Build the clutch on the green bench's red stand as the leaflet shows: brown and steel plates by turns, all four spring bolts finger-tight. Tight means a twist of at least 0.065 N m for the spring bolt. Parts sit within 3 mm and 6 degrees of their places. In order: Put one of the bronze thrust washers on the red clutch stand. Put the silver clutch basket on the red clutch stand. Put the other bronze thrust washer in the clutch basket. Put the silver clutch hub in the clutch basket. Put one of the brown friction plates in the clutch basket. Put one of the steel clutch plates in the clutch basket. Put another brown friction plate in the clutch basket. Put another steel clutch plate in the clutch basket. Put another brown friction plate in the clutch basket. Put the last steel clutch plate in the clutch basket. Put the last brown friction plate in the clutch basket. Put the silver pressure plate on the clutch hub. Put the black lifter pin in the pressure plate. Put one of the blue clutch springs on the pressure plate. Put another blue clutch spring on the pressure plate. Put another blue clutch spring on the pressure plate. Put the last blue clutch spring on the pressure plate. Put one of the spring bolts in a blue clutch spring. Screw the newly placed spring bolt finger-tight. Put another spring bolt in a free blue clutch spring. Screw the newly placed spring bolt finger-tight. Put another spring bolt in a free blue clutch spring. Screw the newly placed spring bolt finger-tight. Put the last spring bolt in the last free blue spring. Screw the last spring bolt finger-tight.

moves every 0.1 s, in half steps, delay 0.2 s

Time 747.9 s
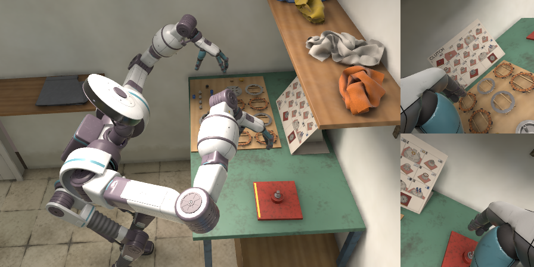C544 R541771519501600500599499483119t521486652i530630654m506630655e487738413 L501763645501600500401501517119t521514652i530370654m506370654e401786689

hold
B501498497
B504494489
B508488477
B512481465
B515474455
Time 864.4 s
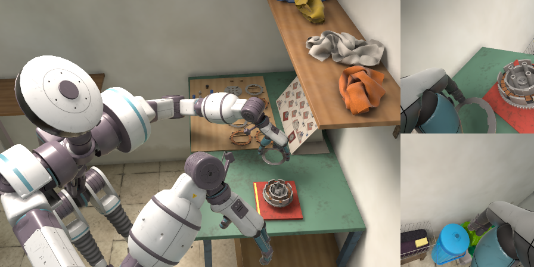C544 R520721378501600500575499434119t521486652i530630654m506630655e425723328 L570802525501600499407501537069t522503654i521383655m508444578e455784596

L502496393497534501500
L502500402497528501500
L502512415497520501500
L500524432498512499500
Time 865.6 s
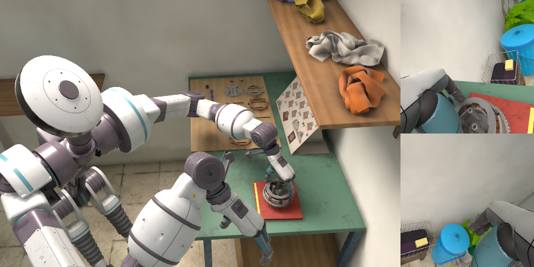C544 R520721378501600500575499434119t521486652i530630654m506630655e425723328 L570810488500600499427501568069t522503654i521383655m508444578e477776590

hold
L499500502503502499500
L499500502504504497500
Lt499493501
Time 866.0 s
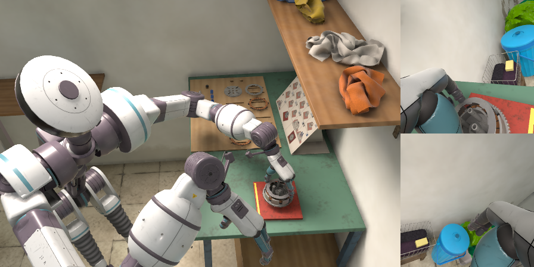C544 R520721378501600500575499434119t521486652i530630654m506630655e425723328 L570809488501600499427502568069t522503654i521383655m508444578e476777590

hold
hold
hold
hold
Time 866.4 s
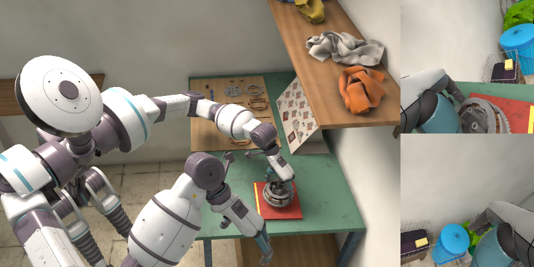C544 R520721378501600500575499434119t521486652i530630654m506630655e425723328 L570809488502600500428501569069t521503654i521383655m508444578e476776591

L498502499499500502500
L498502499496500503500
hold
hold
hold
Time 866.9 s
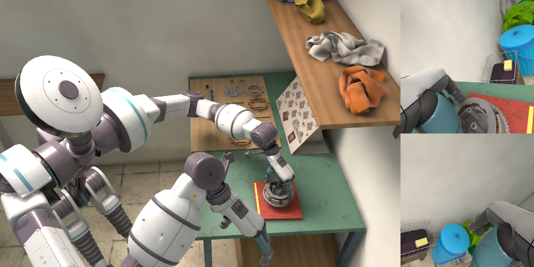C544 R520721378501600500575499434119t521486652i530630654m506630655e425723328 L570810488501600499428502569069t521503654i521383655m508444578e476776591

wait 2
L500500500t500496501i500503501
L500502500t499500500i500501500
Lt500501500i500499500
L500502500
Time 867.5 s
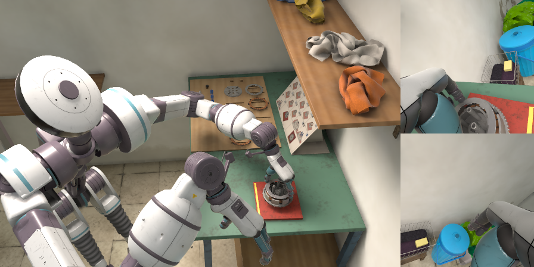C544 R520721378501600500575499434119t521486652i530630654m506630655e425723328 L570810488501600499428502569070t521504654i521382655m508444578e476777591

Lt500501500i500499500
L500498500t500503500i500496500m500501504
L500490500t500507499i500493499m500501507
L500480500i500493499m500500507
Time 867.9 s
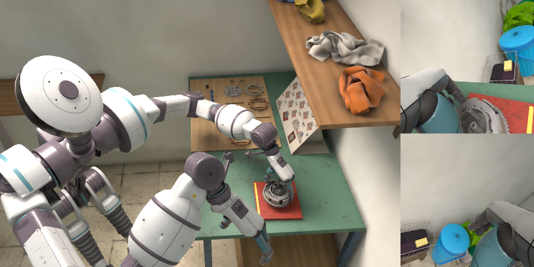C544 R520721378501600500575499434119t521486652i530630654m506630655e425723328 L570810488501600499428502569072t521505654i521381655m508444578e476777591

L500470500m500500508
L500464500m500500507
L500464500m500501506
L500468500
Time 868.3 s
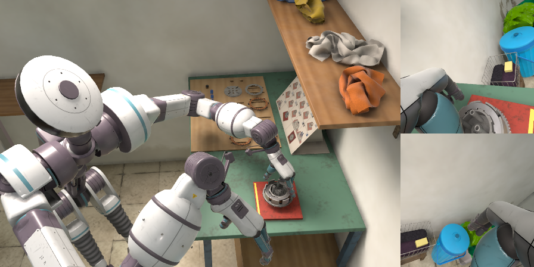C544 R520721378501600500575499434119t521486652i530630654m506630655e425723328 L570806488501600499428502569081t521511653i521374654m508445588e477776591

L502478501
Lm500500501
L500500500t501500500
hold
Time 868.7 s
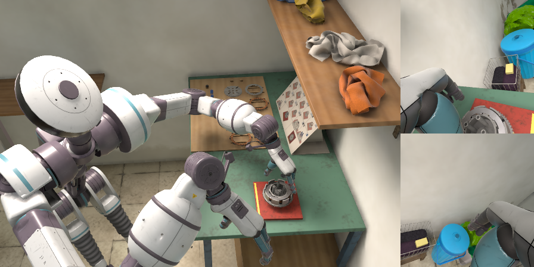C544 R520721378501600500575499434119t521486652i530630654m506630655e425723328 L570800488501600499428502569080t521511653i521375654m508446592e478773591

hold
L493500505
L485502512
L480510517
L482518518502500501500
L486528513
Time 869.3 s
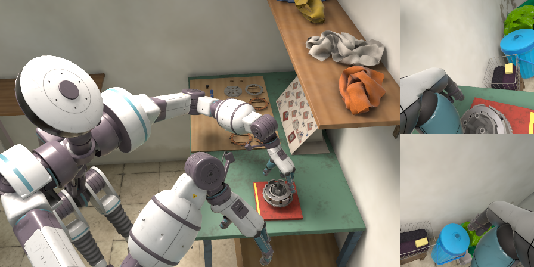C544 R520721378501600500575499434119t521486652i530630654m506630655e425723328 L568800489501600499428502569080t521511653i521375654m508446593e477774592

L492532507
L497528501
L500520500
L500514500
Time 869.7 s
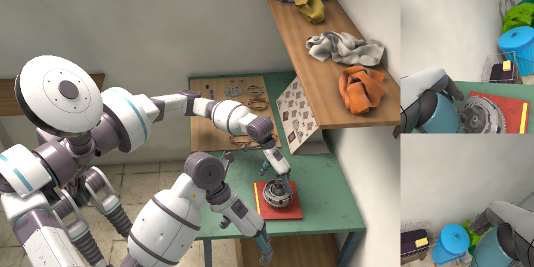C544 R520721378501600500575499434119t521486652i530630654m506630655e425723328 L565805492501600499428501569080t522511653i521375654m508446593e472777593

L500512500
L500508500
L502506501
L503504499
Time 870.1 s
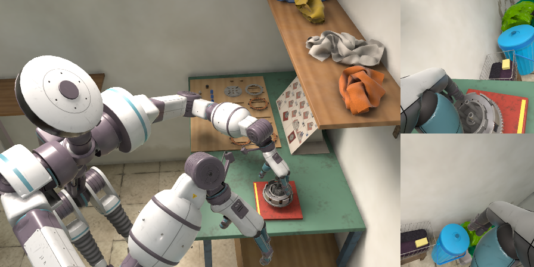C544 R520721378501600500575499434119t521486652i530630654m506630655e425723328 L565809492500600499428501569080t522511653i521375654m508446593e471778593

L501504498
L502504496
hold
L504502497
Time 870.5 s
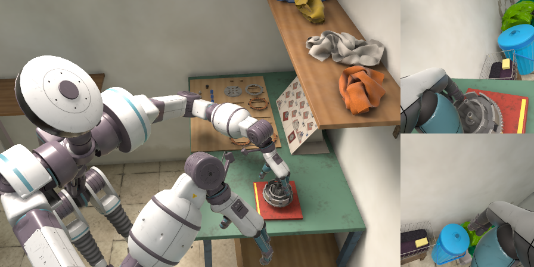C544 R520721378501600500575499434119t521486652i530630654m506630655e425723328 L566810492501600499428501569080t522511653i521375654m508446593e471778592

hold
L503496499
L500490500
L500478500
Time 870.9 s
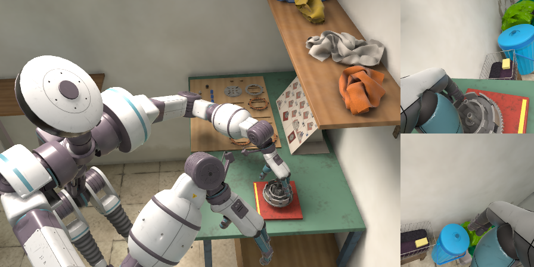C544 R520721378501600500575499434119t521486652i530630654m506630655e425723328 L566810491500600499428501569080t522511653i521375654m508446593e472778592

L498470499
L504472497
L508480493
L513484489
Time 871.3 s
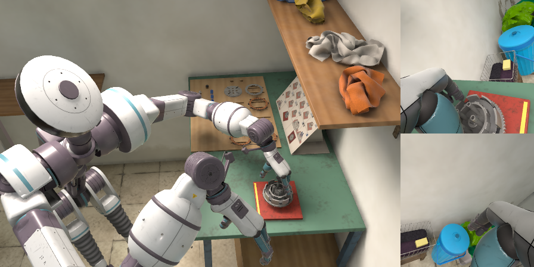C544 R520721378501600500575499434119t521486652i530630654m506630655e425723328 L566806491501600499428501569080t522511653i521375654m508446593e473777592

L515482488
L513484489
L508490493
L502496496
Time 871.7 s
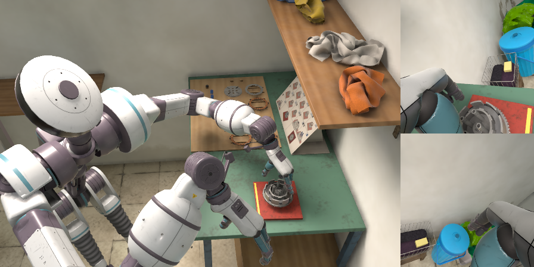C544 R520721378501600500575499434119t521486652i530630654m506630655e425723328 L568802489501600499428501569080t522511653i521375654m508446593e477774592

hold
L500498500
hold
hold
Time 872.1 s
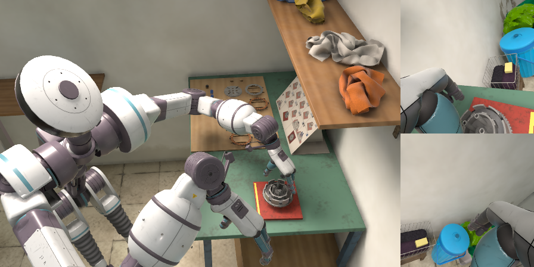C544 R520721378501600500575499434119t521486652i530630654m506630655e425723328 L569801488500600499428501569080t522511653i521375654m508446593e479773591

hold
L501500512
L499502527500498500500
L499502549499494502500
L498502569500488500500
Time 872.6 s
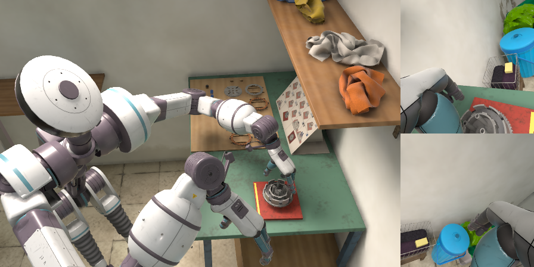C544 R520721378501600500575499434119t521486652i530630654m506630655e425723328 L570801489501600499428501569080t522511653i521375654m508446593e478774591

L499502592500478500500
L499504606500470500500
L500508613502464501500
L500510613502462501500
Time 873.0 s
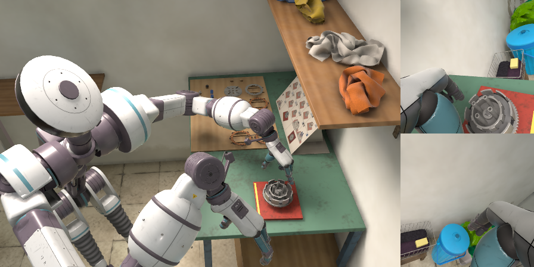C544 R520721378501600500575499434119t521486652i530630654m506630655e425723328 L569801502501600499422501563080t522511653i521375654m508446593e469778594

L500512611502460501500
L501514606503460499500
L499516601503460499500
L499514597503458499500
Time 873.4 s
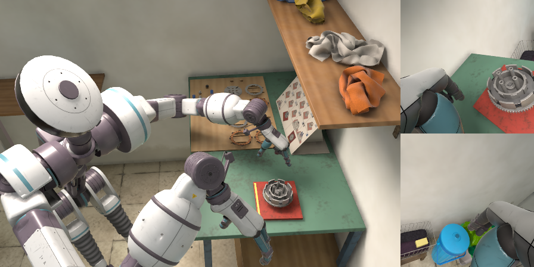C544 R520721378501600500575499434119t521486652i530630654m506630655e425723328 L569803525500600498409501541080t522511653i521375654m508446593e454784596

L501514593502458501500
L500512590502460501500
L501514589502460501500
L501514589503458499500
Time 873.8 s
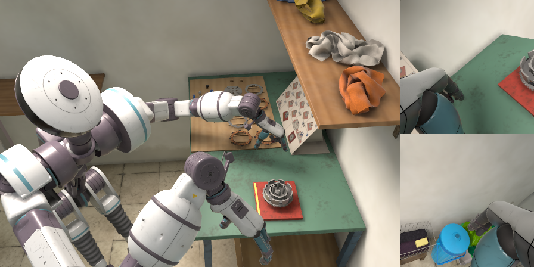C544 R520721378501600500575499434119t521486652i530630654m506630655e425723328 L569806545501600498401501513080t522511653i521375654m508446593e445789596

L499514588504458500500
L499512588503460499500
L502512587502460501500
L502512587502460501500e495504497
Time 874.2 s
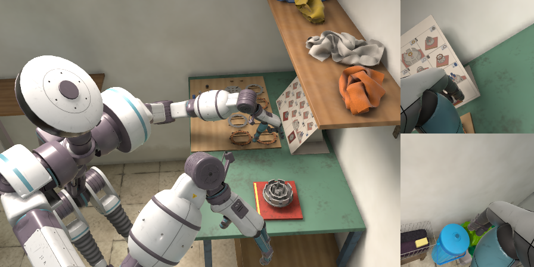C544 R520721378501600500575499434119t521486652i530630654m506630655e425723328 L569809563500600498401500485080t522511653i521375654m508446593e439792594

L502514587503460499500
L501514589503458499500
L500514590503458499500
L500512590502460501500
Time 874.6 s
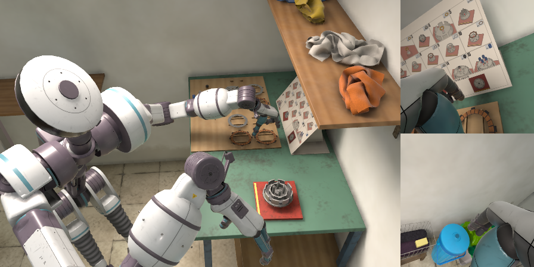C544 R520721378501600500575499434119t521486652i530630654m506630655e425723328 L569811581500600498409500458080t522511653i521375654m508446593e437794593

L501514593502460501500
L503512597503458499500
L503514601504458500500e520494501
L501514605504460500500e522490505
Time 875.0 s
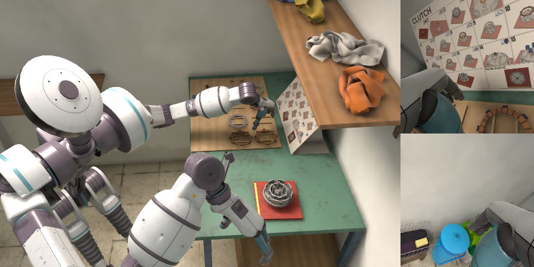C544 R520721378501600500575499434119t521486652i530630654m506630655e425723328 L569814600500600498425499434080t522511653i521375654m508446593e439795591

L501516609504462502500e525490504
L500518611502462501500e529490501
L502514607503466499500e529486504
L503514598503472499500e527484505
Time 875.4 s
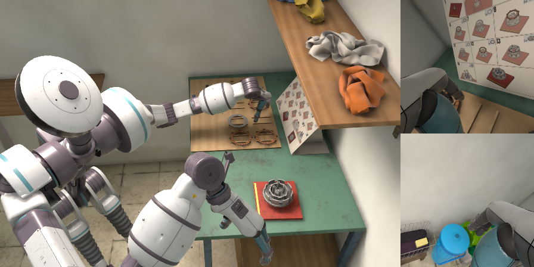C544 R520721378501600500575499434119t521486652i530630654m506630655e425723328 L569817621500600499446499416080t522511653i521375654m508446593e443794592

L503512585503482499500
L502508573
L501508559503496499500
L503506547
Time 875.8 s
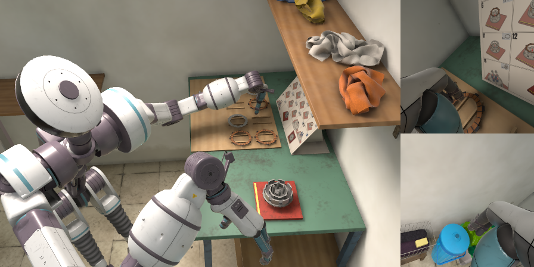C544 R520721378501600500575499434119t521486652i530630654m506630655e425723328 L569820642500600498464498407080t522511653i521375654m508446593e448791593

L503504533503500499500
L502502522
hold
L501500503
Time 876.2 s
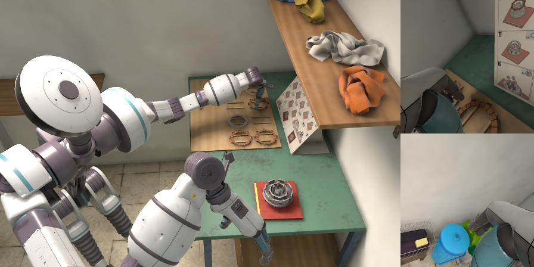C544 R520721378501600500575499434119t521486652i530630654m506630655e425723328 L569822652500600499465499406080t522511653i521375654m508446593e450789594

hold
hold
hold
L500508500
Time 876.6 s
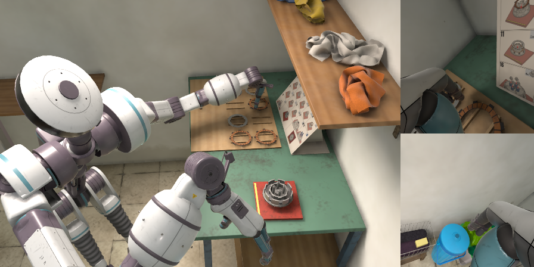C544 R520721378501600500575499434119t521486652i530630654m506630655e425723328 L569822653501600499465500406080t522511653i521375654m508446593e450789594

L498518499501500498500
L499526497
L499528497501500498500
L502522501
L500518500
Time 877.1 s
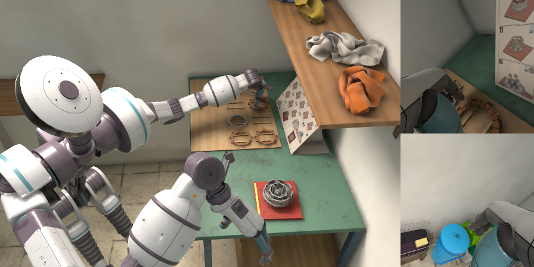C544 R520721378501600500575499434119t521486652i530630654m506630655e425723328 L569825653501600500465500406080t522511653i521375654m508446593e450790593

L500510500
L500508500
hold
Lt500494501i500504501
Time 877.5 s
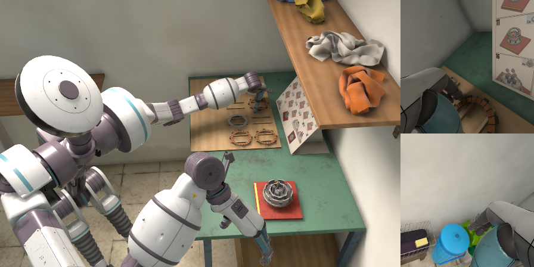C544 R520721378501600500575499434119t521486652i530630654m506630655e425723328 L569829653502600500465501406081t522511653i521375654m508446593e449791592

Lt500491501i500507501
Lt500488501i500510500
Lt500498501i500501500
Lt500496501i500501500m500500498
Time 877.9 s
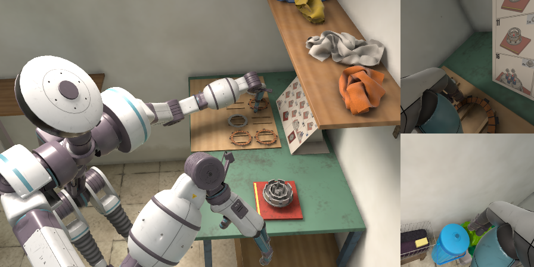C544 R520721378501600500575499434119t521486652i530630654m506630655e425723328 L569829653502600500465501406072t522506653i521381656m508446593e449791592

Lt500494502i501505502m500501496
Lt500493501
Lt500493501m500500496
L500504500i500505501m500500496
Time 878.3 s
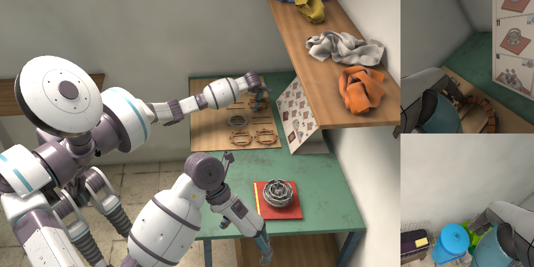C544 R520721378501600500575499434119t521486652i530630654m506630655e425723328 L569828653502600500465501406070t521504654i521381656m508446590e450791592

L500502500m500500496
L499500502m500500496
L499496502
L500490500m500500496
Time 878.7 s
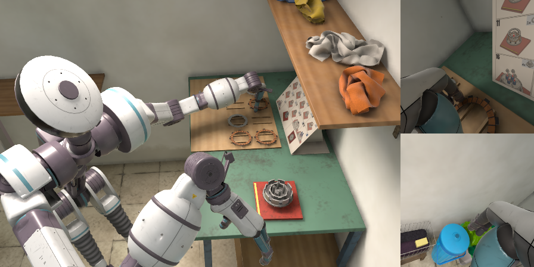C544 R520721378501600500575499434119t521486652i530630654m506630655e425723328 L569828653502600500465501406069t521504654i521381656m508446585e449791592

L500478500
L500464500m500499497
L500450500e500482513
L501454498
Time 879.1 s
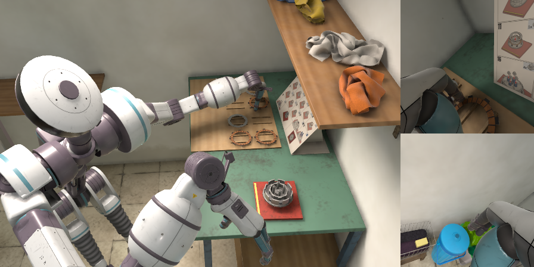C544 R520721378501600500575499434119t521486652i530630654m506630655e425723328 L569826653502600500465501406069t521503654i521381656m508446581e449791593

L500476500m500499498
L500496500
hold
hold
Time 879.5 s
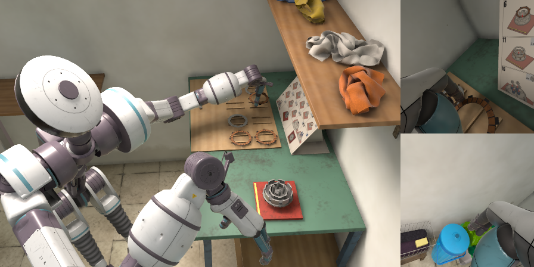C544 R520721378501600500575499434119t521486652i530630654m506630655e425723328 L569819653502600500465501406070t521503654i521381656m508445579e450788595

L499498488
L500496475
L499494454500504500500
L500492435500508500500
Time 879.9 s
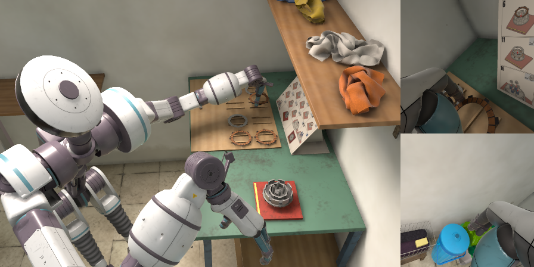C544 R520721378501600500575499434119t521486652i530630654m506630655e425723328 L569819652502600500465501406070t521503654i521381656m508444578e450788595

L502488415500516500500
L501484399500522500500e476516494
L500486392500526500500e472514497
L500484387500528500500e477512497
